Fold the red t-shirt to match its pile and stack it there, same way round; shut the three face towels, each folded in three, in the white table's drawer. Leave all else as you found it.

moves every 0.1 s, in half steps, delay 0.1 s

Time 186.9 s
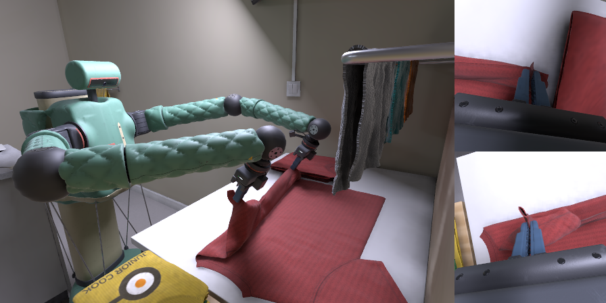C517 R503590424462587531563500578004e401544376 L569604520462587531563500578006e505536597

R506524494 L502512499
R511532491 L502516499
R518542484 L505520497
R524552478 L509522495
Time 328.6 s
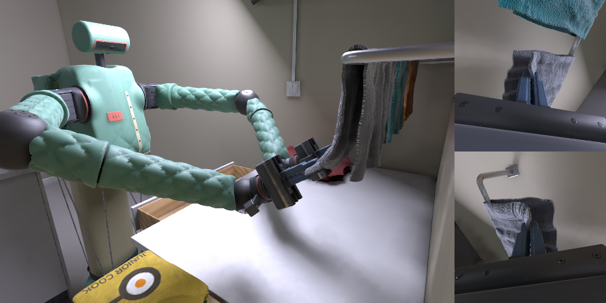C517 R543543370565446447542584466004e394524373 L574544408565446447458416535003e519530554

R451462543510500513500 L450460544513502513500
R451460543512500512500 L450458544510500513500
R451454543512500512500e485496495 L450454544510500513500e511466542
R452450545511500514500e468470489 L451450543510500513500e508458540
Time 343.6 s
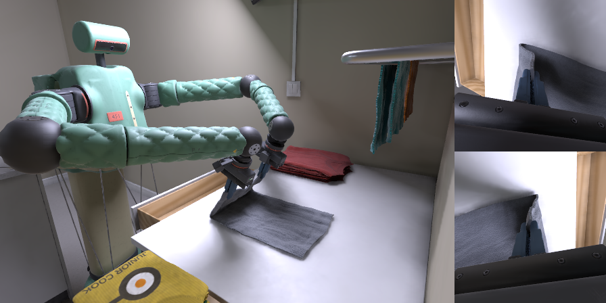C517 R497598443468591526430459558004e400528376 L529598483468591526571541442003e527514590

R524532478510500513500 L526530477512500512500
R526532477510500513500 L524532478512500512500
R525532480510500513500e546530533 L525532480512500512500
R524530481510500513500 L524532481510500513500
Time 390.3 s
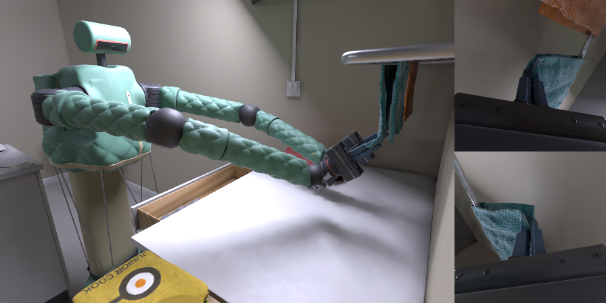C517 R601549420560436451549577459005e452532430 L631550458560436451451423541003e523548583

R445468540512498512500 L452464541512500512500e510480574
R441466545511500514500 L447460544513500513500e506478580
R443466544511500514500 L446460542513502513500e503476575
R445464540511500514500 L447460539513502513500e500472570
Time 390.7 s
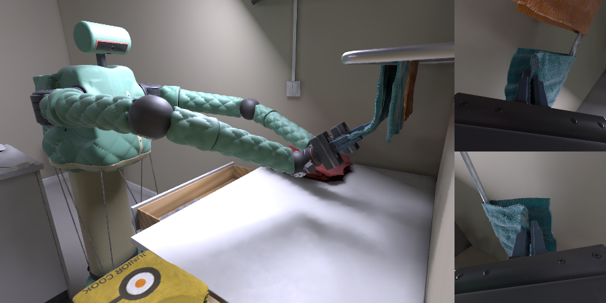C517 R591544428565446447542584466005e445521418 L622544466565446447458416535003e525542603

R448462538512500512500 L448456538512502512500
R448456538512500512500e484472482 L450454537510500513500
R447454539510500513500e486468485 L448452538510500513500
R446448538510500513500e483466484 L446448538513500513500
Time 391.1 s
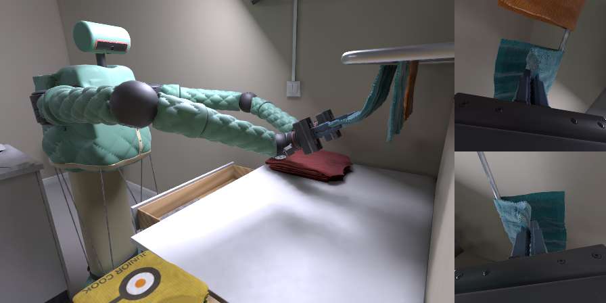C517 R580537436570457443533590473005e438512410 L611536474570457443467410528003e525535621

R447446537512500512500e485472486 L446448538513500513500
R449446536512500512500e487474489 L447448537513502513500
R451448534510500513500e488474491 L450448533510502513500
R451450532510500513500e489476493 L452446533510500513500
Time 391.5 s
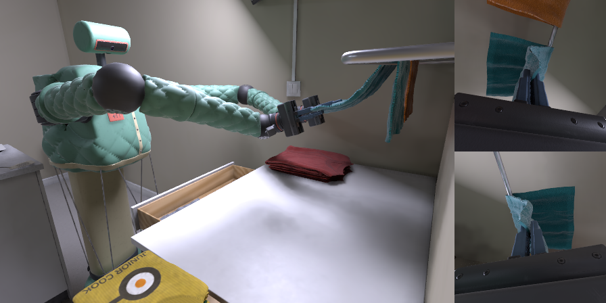C517 R569526444574468440525595480005e433502404 L600526482573469440476405520003e522525635

R451444532512500512500e486472492 L451444532512500512500
R449444531512502512500e487472494 L449444531512500512500
R450440530510502513495e488472496 L450440530510500513500
R450440530510500513500e489474497 L451440527510500513500
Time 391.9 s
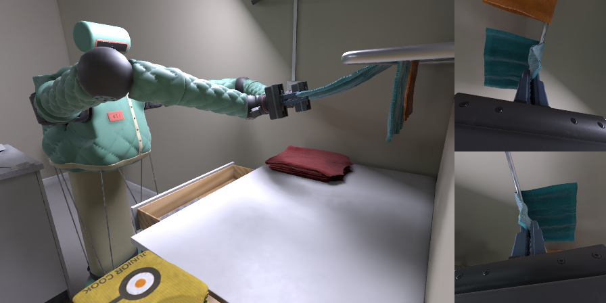C517 R560516451576480438516598487005e428494401 L591516489576480438484402513003e519514646

R451442527512500512500e485472495 L451440527512500512500
R450442526512500512500 L451442527512500512500
R450444526509500511500 L448444527510500513500
R447448528510500513500 L447446528511500514500e480448524
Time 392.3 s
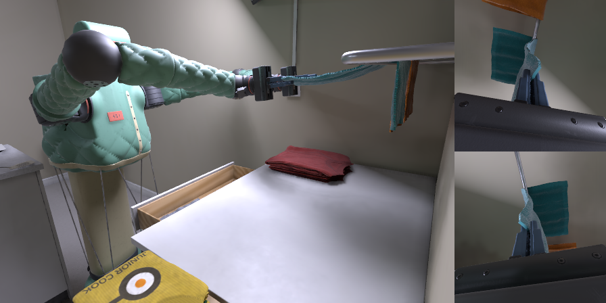C517 R550504457577492437506600495003e423486399 L581504495577491437493400506003e514502654

R443450530510500513500 L445448529513500513500e478446525
R440450529512500512500 L440450529513500513500e477448523
R439454530513500513500 L439454530513500513500e477454523
R436458529514502515500 L437456531511500514500e477460523
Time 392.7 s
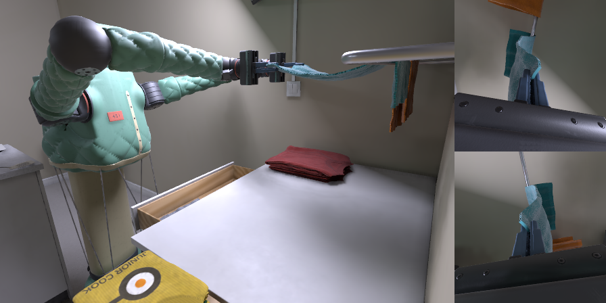C517 R538494463578503437498600502003e419480398 L569494501577503436503400498003e508491661

R435458532511502514500 L434460530511500514500e476460522
R433462531511500514500 L432462530514500515500e476462519
R430468528514500515500 L433466529514500515500e478468518
R427468526518500517500 L428468527516500518500e478464513
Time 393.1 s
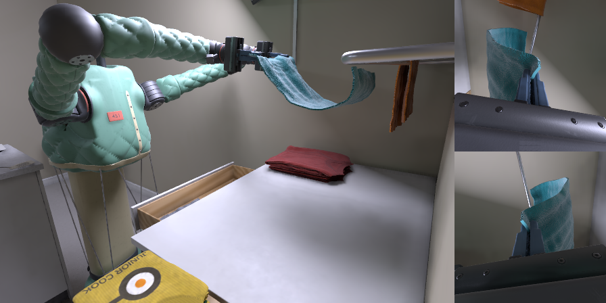C517 R525486470576516438487599510003e416475397 L556486507576516437513401490003e502482667

R428474525517500520500e491486501 L427472526518500522500e478462511
R440480520516500518500e486470504 L437478519516500518500e484468505
R455486515511502514500e484460508 L454484514513500513500
R475490508507502508500e490474506 L474492507507500508500
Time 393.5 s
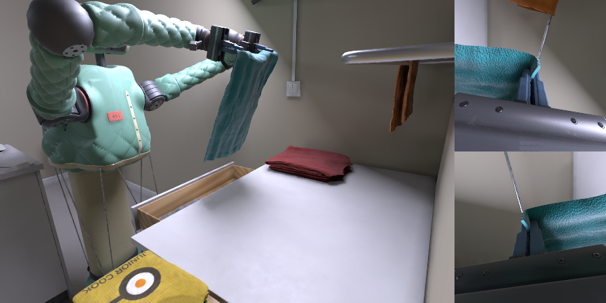C517 R511481475573533441474594521003e412469397 L542481513573533440526406479003e497475671

hold
hold
hold
R495498499
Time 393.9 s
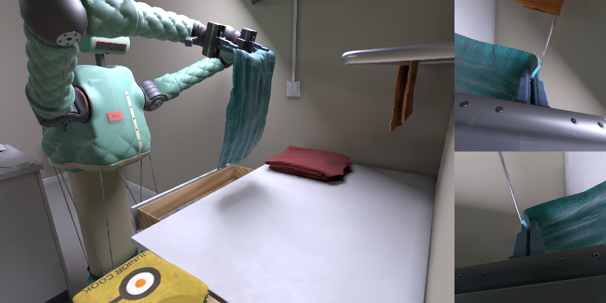C517 R509480476572537441471593524003e410465397 L540480514572537441529407477003e496473671

hold
R491496501
R491496501 L493494500
hold
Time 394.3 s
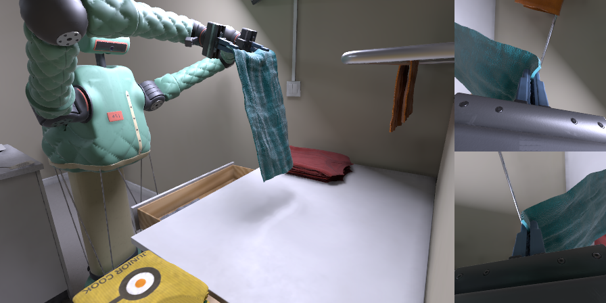C517 R508480476572537441471593524003e410465397 L540480513572537441529407477003e496473671

hold
hold
R506498487501500502500 L509498488501500502500
R519498474502500503500 L520498476504500502500
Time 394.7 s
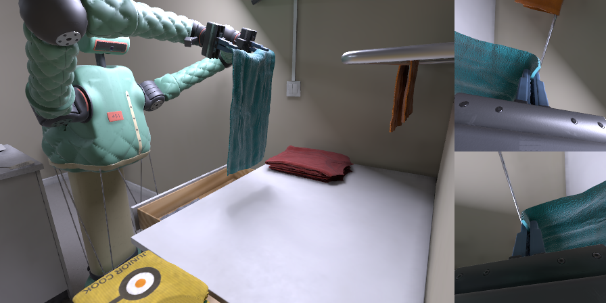C517 R508480476572537441471593524003e410465397 L539480513572537441529407477003e496473671

R534502456505500504500 L535502460505500504500
R542506446506500506500 L544504450506500506500e525482445
R546508442506500506500 L551508446506500506500e527480440
R547508446506498506500 L550508447506500506500e526484438
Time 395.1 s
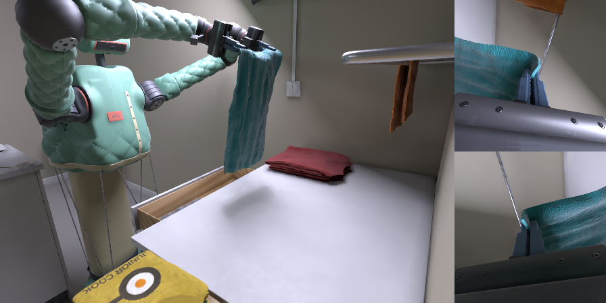C517 R515481468570541442468591526003e409469394 L547481506570541442532409474003e499470663

R544510450506498506500 L545510451504500507500e526490438
R544512450506500506500 L546510453504500507500e526492435
R546512449506500506500 L547512450506500506500e527492432
R548516448506500506500 L546514449506500506500e528496430
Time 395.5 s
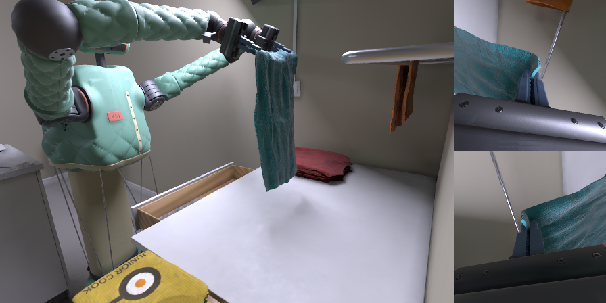C517 R526484457568547444464588530003e408473392 L558484496568547444536412471003e504466652

R550518444506500506500 L549516445506500506500e525496426
R552518443507500508500 L553518445507500508500e526498419
R555520441507500508500 L556520443507500508500e526502416
R559522439507500508500 L559522439507500508500e527506409
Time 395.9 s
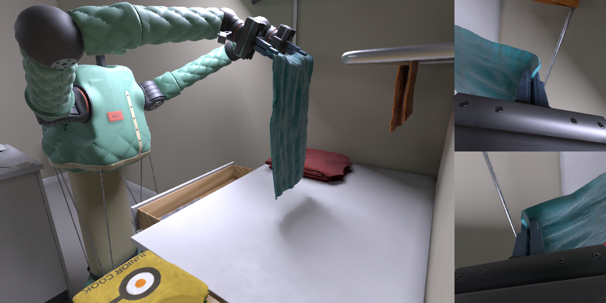C517 R538489446566553446459585533003e409477391 L570488485566552446540415467003e508464639

R558528441507500508500 L557526440507500508500e526510407
R553530445507498508500 L553530445507500508500e525514410
R543532455507498508500 L545532454507500508500
R532536464507500508500 L532536464507500508500
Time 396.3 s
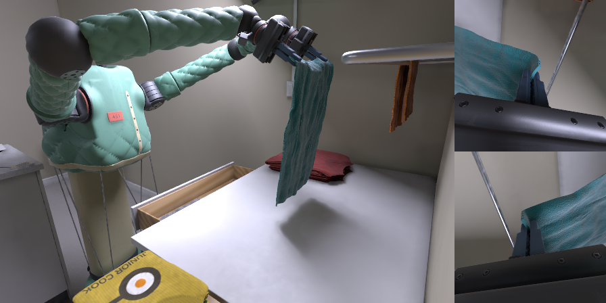C517 R552496432562560449453580538003e414484392 L584495471562560449546420462003e513465620

R516540481507500508500 L515540479507500508500
R503546493507500508500e519532505 L501546495507500508500
R486558508508500509500e512532500 L486558508508498509500e512522477
R472568519511500510500e510536497 L472568519510500513500e512524488
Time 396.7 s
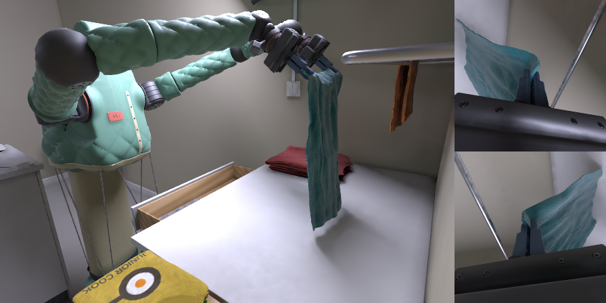C517 R556504429559565452449576541003e416487392 L588504468558565451550424458003e515468616

R464568526512500512500 L464568526510500513500e511526496
R461564528513500513500 L461564528513500513500e511526498
R460556531511500514500 L460558531513500513500e509522499
R453556535511500514500 L453554535513500513500e508520505
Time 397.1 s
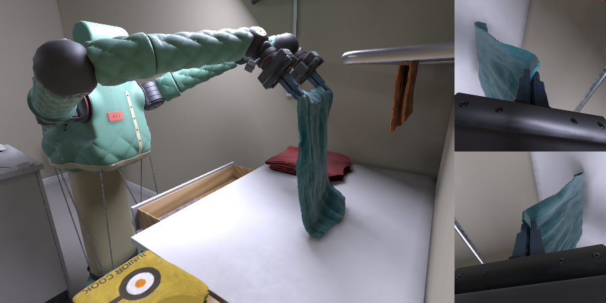C517 R550518433553573457444568546003e415493389 L582518472553573456556432454003e516471618

R451554539511500514500 L451550539510500513500e506520510
R449550540511500514500 L448548538511500514500e505518509
R448552541513500513500 L448552541513500513500e505518509
R449552540513500513500 L449552540513500513500e507522508
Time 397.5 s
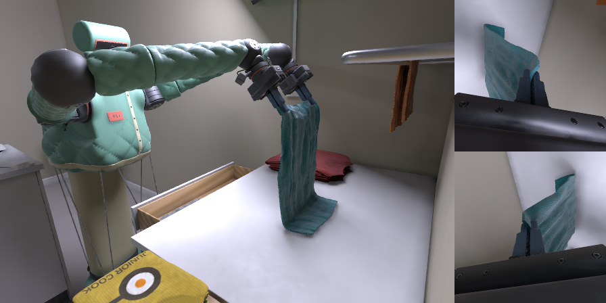C517 R541530441545581463437559551003e414498388 L573530480545581462562441449003e516473624

R451552539512500512500 L450554537510500513500e507522508
R455552537510500513500 L453550535510500513500e506520506
R453552535510500513500 L455552537510500513500e507520503
R452552536510500513500 L453552538512500512500
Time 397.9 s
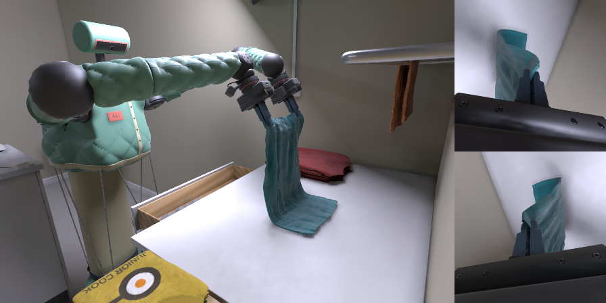C517 R531542449538587469433549555003e413503386 L563542488538587468567451445003e516475629

R453550535509500511500 L455550537512500512500
R453554538510500513500 L452552536510500513500
R455552537512500512500 L452552536510500513500e507522503
R455552537512500512500 L452552536509500511500e505518501
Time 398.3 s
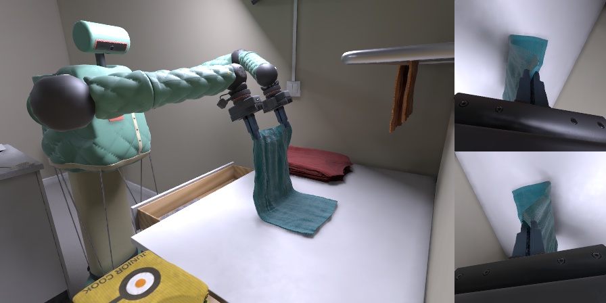C517 R522553457530592475429540558003e413510385 L554553496530592475571461442003e516479633

R452552536510500513500 L453552538512500512500
R452552536510500513500 L455552537512500512500
R453554538510500513500 L453552538511500514500
R455552537512500512500 L453550535511500514500e508524498
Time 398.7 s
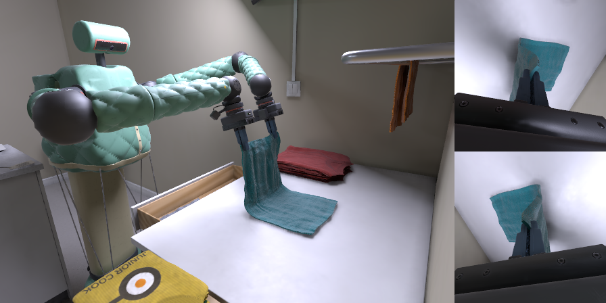C517 R512565465522596482426529560003e412517384 L544565504523596482574471439003e516482636

R453552538513500513500 L453552538513500513500e507520496
R452554536513500513500e504540502 L453554538513500513500e508522493
R452554536515500517500 L452554536514500515500e509524492
R455552537516500518500 L453552535516500518500e511524484
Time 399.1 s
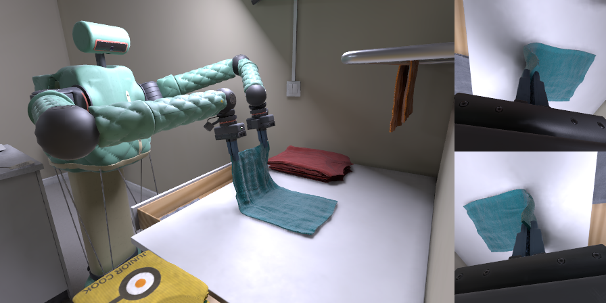C517 R503577472513598489424517562003e412525384 L535576511513599489576483437003e516486638

R462544530516500518500 L462544530516500518500
R473530521511500514500 L473530521511500514500
R483514510507500508500 L484514512507500508500
hold
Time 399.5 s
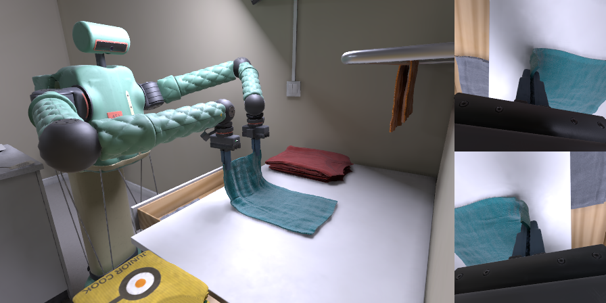C517 R496586478501600499423502563003e412532384 L528586517501600498577498437003e517489638

R496496500
hold
hold
hold
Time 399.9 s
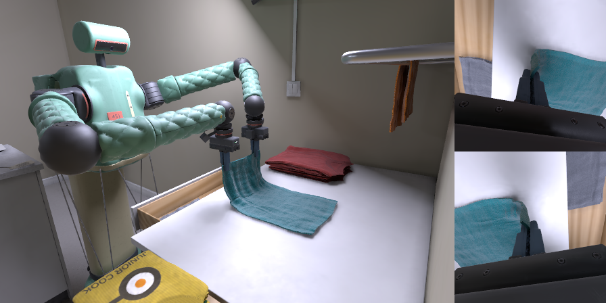C517 R495587479500600500423500563003e412533384 L527587518500600500577500437003e518489637

R500498500 L499498498
R503498498 L501500497
R502498499
L500498500
